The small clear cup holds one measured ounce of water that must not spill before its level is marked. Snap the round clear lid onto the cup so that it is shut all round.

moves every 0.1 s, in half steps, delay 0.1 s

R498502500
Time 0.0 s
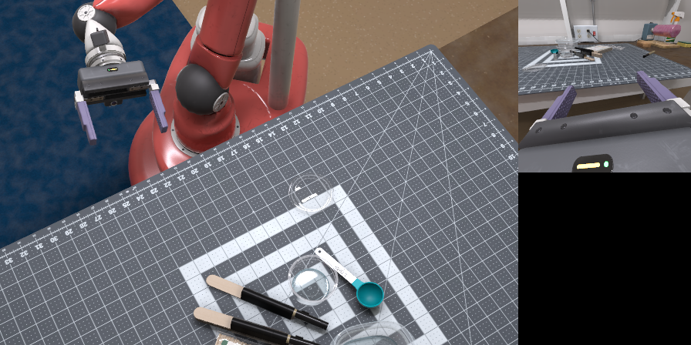C563 R455752395535507406409477465110e504737500

R514500495504498501500
R535496490509494504500
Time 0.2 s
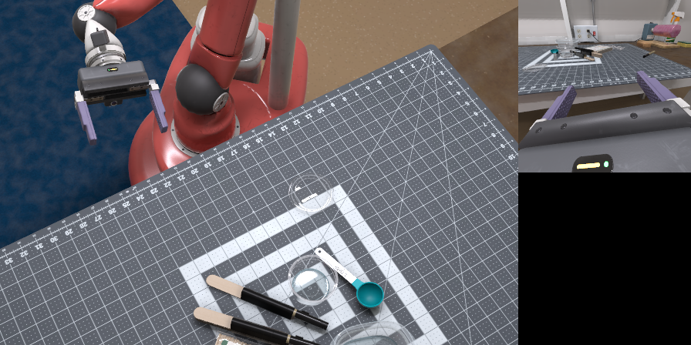C563 R456752395535507407409477465110e504737500

R563494484517490506500
R585492479523488507500
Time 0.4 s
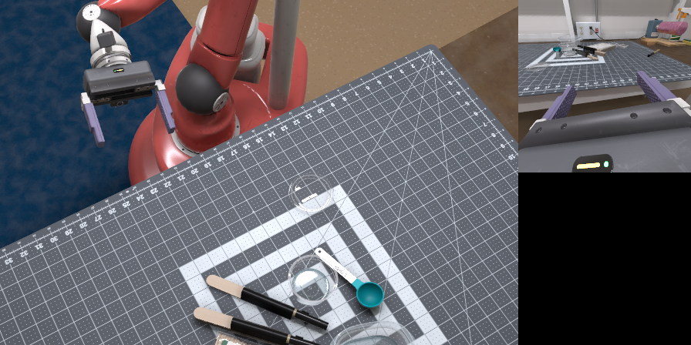C563 R460752393537512408411477461110e506737501

R598494476527486508500
R602496475528484511500
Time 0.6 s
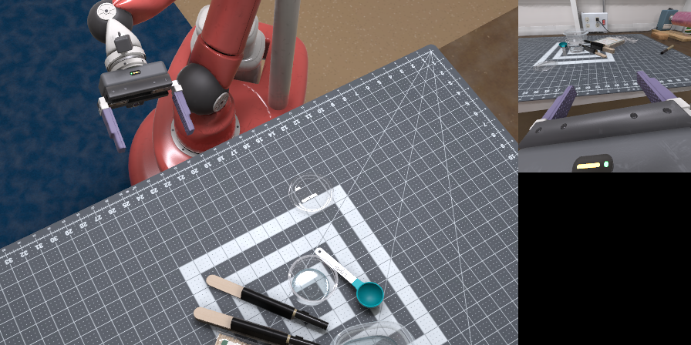C563 R470751391541521411413479455110e508739503

R604498475528482511500e501504506
R604500475529484509500e486498505
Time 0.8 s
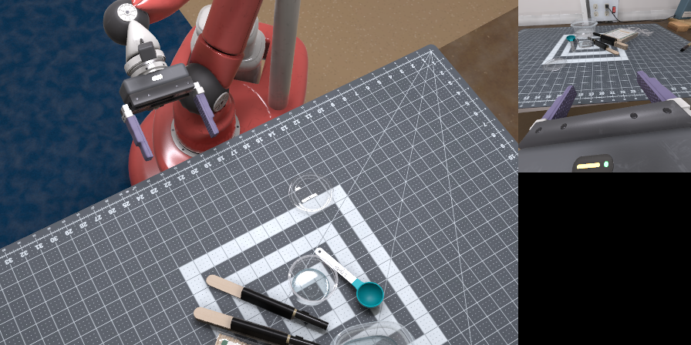C563 R481750388545532416417480448110e510740503

R604502477529484509500
R604504477527484508500e476486488
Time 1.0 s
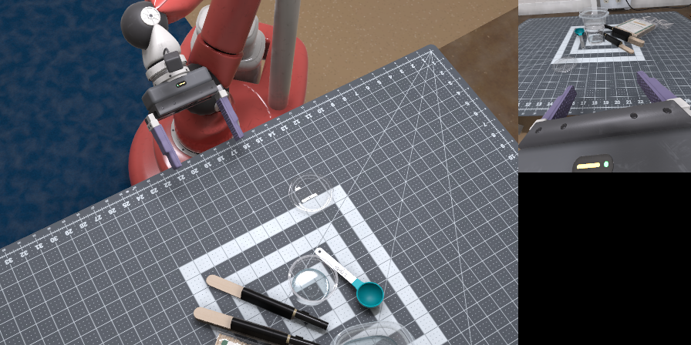C563 R492750386548542423420484442110e509740504

R602506477527484508500e470480481
R602508477526484510500
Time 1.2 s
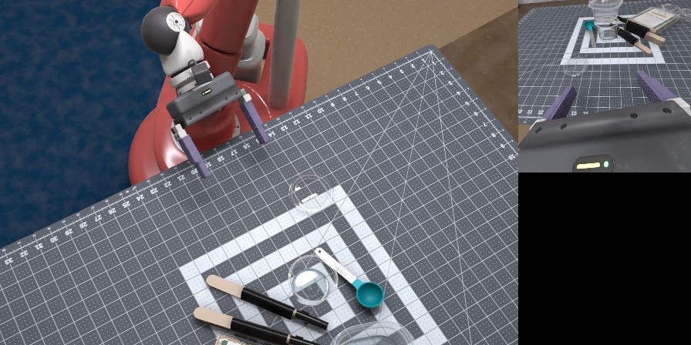C563 R503751383551550430424487436110e507739503

R600512476528484511500
R598516476527484508500
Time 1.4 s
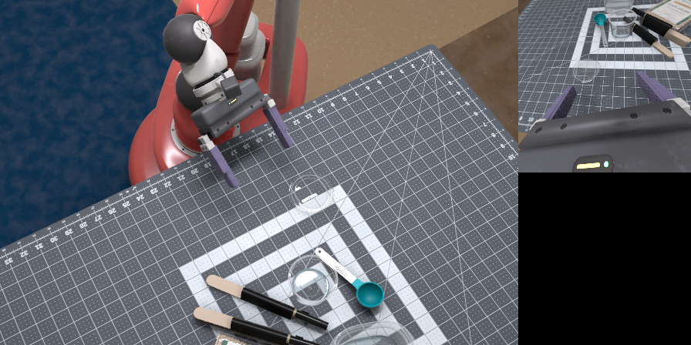C563 R513752381552559438429491431110e504736500

R585516479523484507500
R568516483519488507500
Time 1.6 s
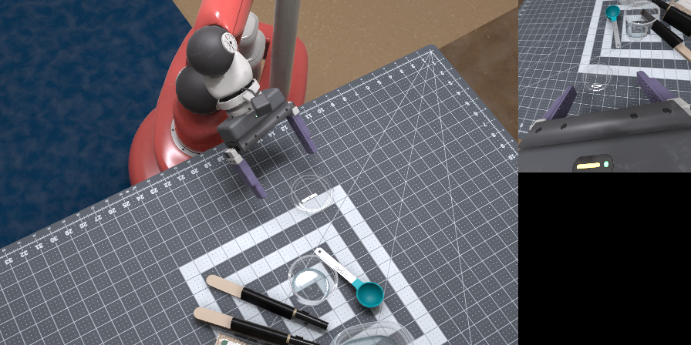C563 R524753378553566448433496426110e502734495

R542512489512492503500
R517506496
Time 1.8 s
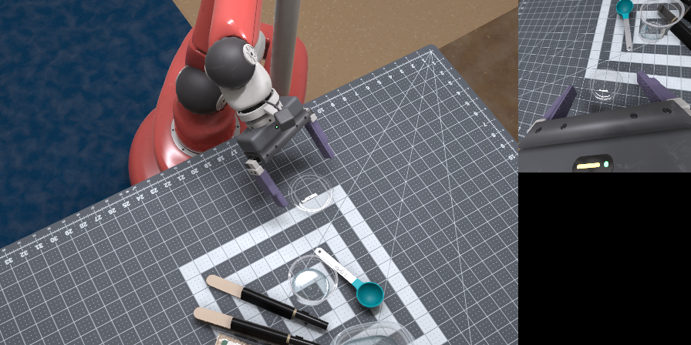C563 R530755376554571454436499423110e501732489

R502502500
R498502501500500500500
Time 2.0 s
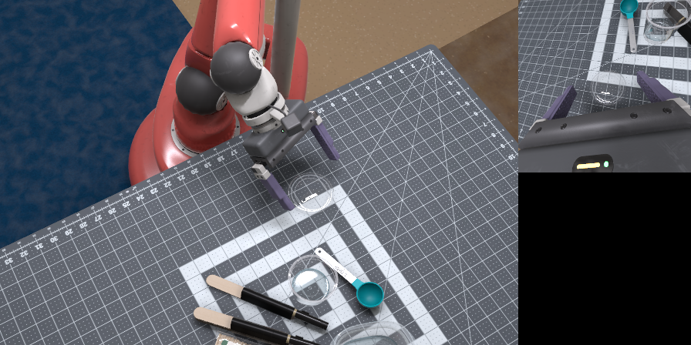C563 R531755376554571455437500423110e500731488

hold
R498500500500500500489
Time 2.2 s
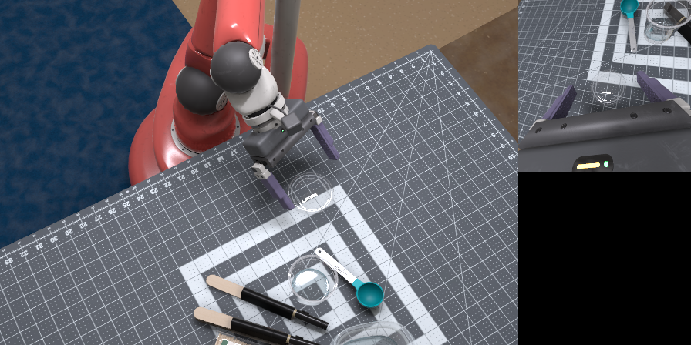C563 R531755376554571455437500423110e500731488

R501508496
R504520493
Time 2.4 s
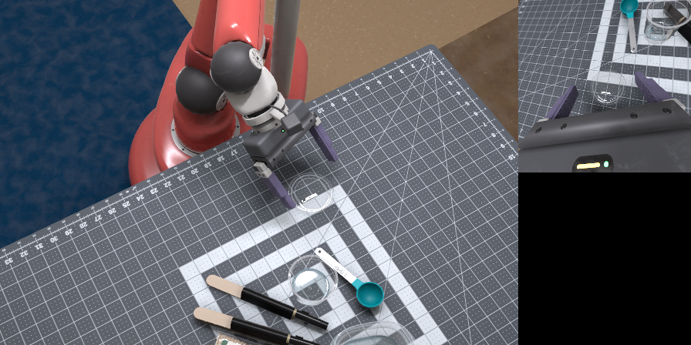C563 R531755376554571455437500423099e500731488

R504530491
R504528493
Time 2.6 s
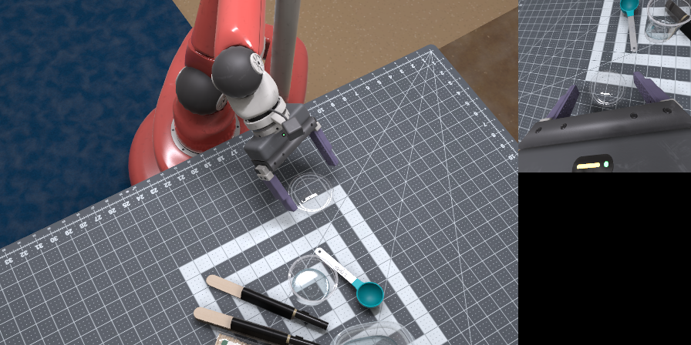C563 R532758375554571455437500423099e500731487

R501524496
R500518498
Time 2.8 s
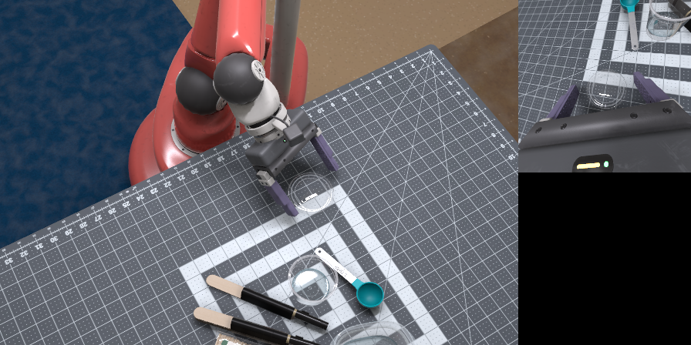C563 R532761375554571455437500423099e499731487

R498512500
hold
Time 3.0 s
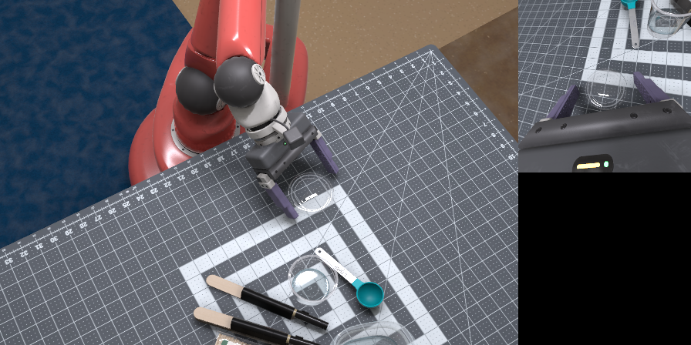C563 R533762374554571455437499423099e499731487

hold
R500500500502500500493
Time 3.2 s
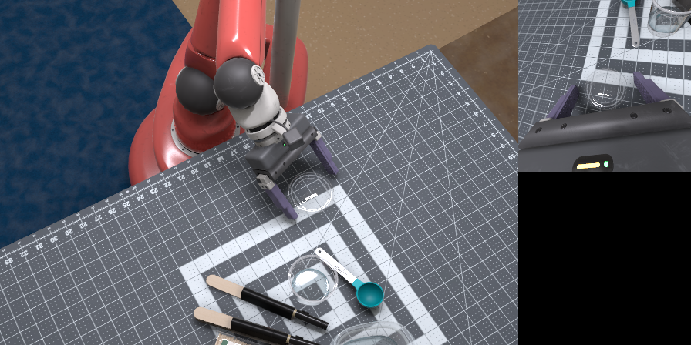C563 R532763374554571455437500423099e499731487

hold
R498502500500500500493
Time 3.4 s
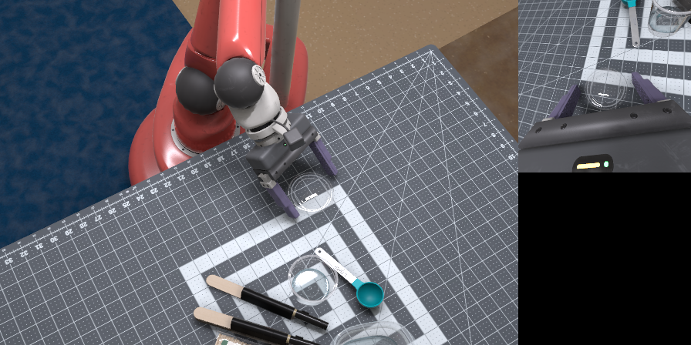C563 R533762374554572456437500423092e499731487

hold
R498500501500500500493
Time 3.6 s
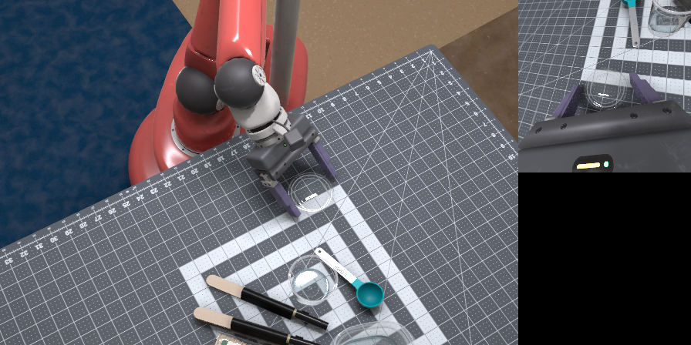C563 R532763374554571456437500423086e499731487

hold
R498500500500500498493
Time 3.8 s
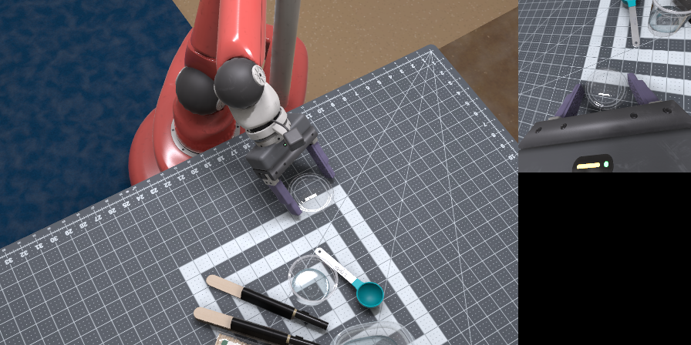C563 R532762375554572456437500423079e499731487

hold
hold
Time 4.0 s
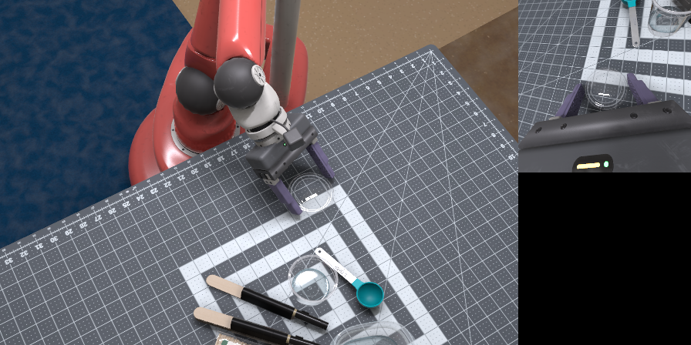C563 R532762374554571456437500423078e499731487

hold
R500502500500500500493
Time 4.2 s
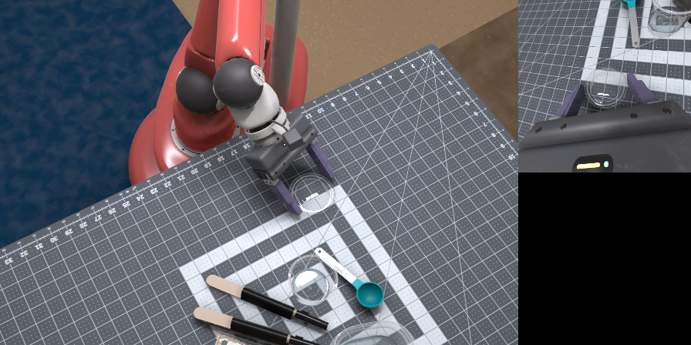C563 R532762374555571456437500423078e499731487

R500502500500500500504
R498498500
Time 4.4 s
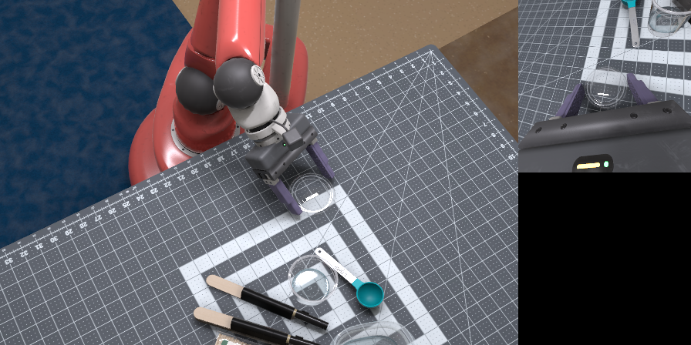C563 R532762374554571455437500423077e499731487

R499478498
R499454487
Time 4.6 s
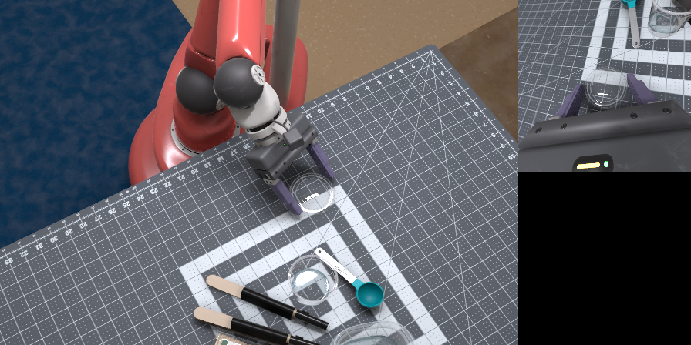C563 R532762374554571456437500423077e499731487

R498438467501500502500
R496434446503500505500
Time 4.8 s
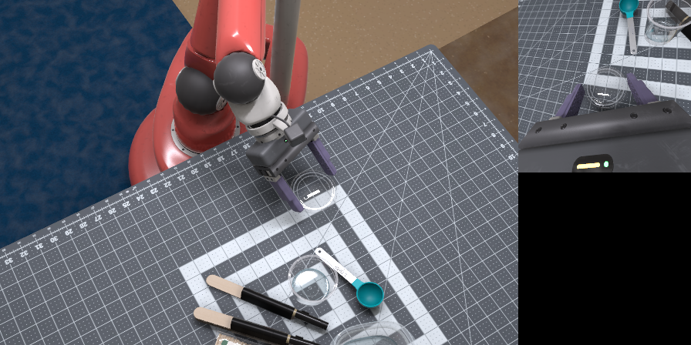C563 R533756373554571456437500423077e499730485

R495446423505500505500
R497460409503502505500
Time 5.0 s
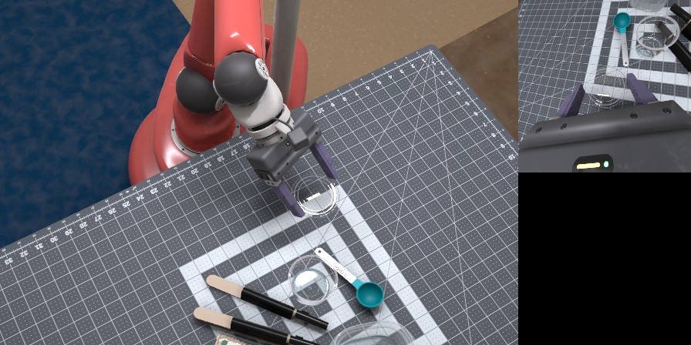C563 R532749367552573457437500423077e495728478

R497476401503502505500
R497486401503500505500
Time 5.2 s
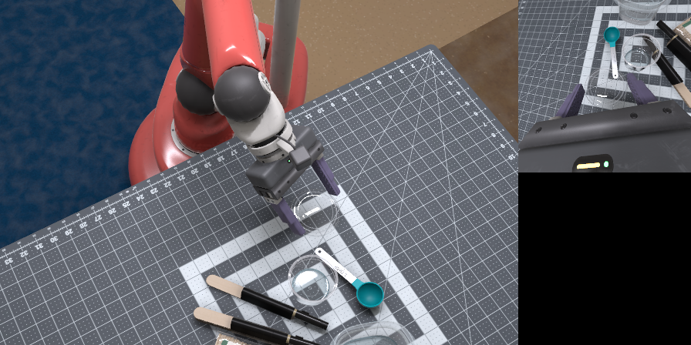C563 R532746357551575458436500423077e488726467

R496498404
R498506413501500502500
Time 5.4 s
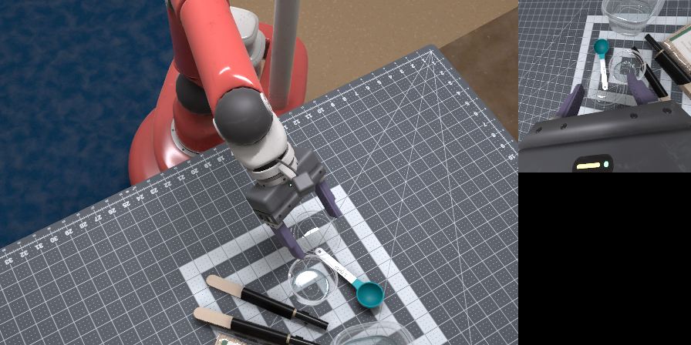C563 R531745346549577459436500423077e479727452

R499510432
R499510452501500502500
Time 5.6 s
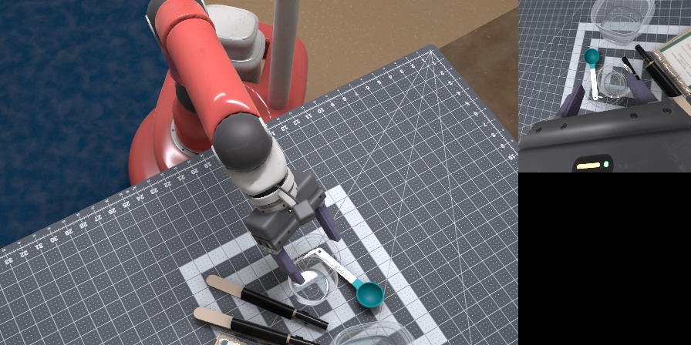C563 R531745337549578460437500423077e474729440

R499506479500500502500
R499502496
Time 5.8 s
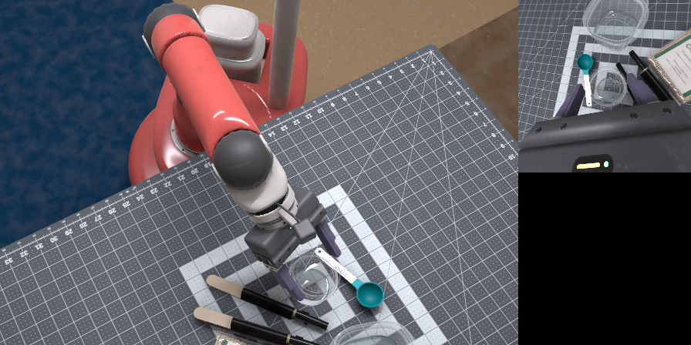C563 R531747333548578461437500423077e472732433

hold
hold
